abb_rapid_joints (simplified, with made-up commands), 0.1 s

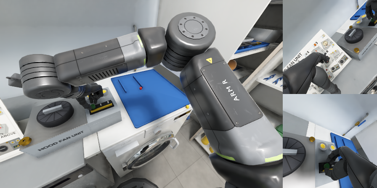R joints 127 1 -101 96 85 -92 114, 462 67 136, 0 0 -100, 93 -38 0, 20, tips 15 29 124, 24 64 126, 7 64 125, -10 40 65, -21 39 59. L joints 126 100 -76 124 97 -92 20, 331 422 204, 0 0 -100, -100 9 0, 96, tips 15 12 123, 21 -106 124, 4 -106 125, -13 -107 122, -28 -104 102. Torso joints 204. Base. Head -20 35. Camera 142 -27 445, 69 -28 -67, -34 -94 5
T_ROB_R: MoveAbsJ [127.2,0.9,-101.1,95.8,84.9,-92.2,114.1], v10, fine, tool0;
T_ROB_R: g_MoveTo 19.8;
T_ROB_R: Set_thumb [15.3,29.2,124.5];
T_ROB_R: Set_index [23.8,64.1,125.6];
T_ROB_R: Set_middle [6.7,64.0,125.4];
T_ROB_R: Set_ring [-10.3,40.0,65.4];
T_ROB_R: Set_little [-21.3,38.9,58.9];
T_ROB_L: MoveAbsJ [125.5,99.9,-75.9,123.8,97.0,-92.2,20.1], v10, fine, tool0;
T_ROB_L: g_MoveTo 96.0;
T_ROB_L: Set_thumb [15.1,12.0,123.1];
T_ROB_L: Set_index [21.1,-105.7,124.2];
T_ROB_L: Set_middle [4.0,-106.2,125.3];
T_ROB_L: Set_ring [-12.5,-106.9,121.5];
T_ROB_L: Set_little [-28.1,-104.4,102.2];
Set_torso [203.9];
Set_base [0.0,0.0,0.0];
Set_head [-20.1,35.0];

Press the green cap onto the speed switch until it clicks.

T_ROB_R: MoveAbsJ [127.5,1.2,-100.8,95.4,85.1,-92.4,113.3], v40, fine, tool0;
T_ROB_R: g_MoveTo 10.4;
T_ROB_R: Set_thumb [15.3,34.3,124.5];
T_ROB_R: Set_index [23.8,58.0,125.6];
T_ROB_R: Set_middle [6.7,58.9,125.4];
T_ROB_R: Set_ring [-10.4,40.1,65.4];
T_ROB_R: Set_little [-21.0,39.0,58.8];
Set_base [0.0,-0.1,0.0];
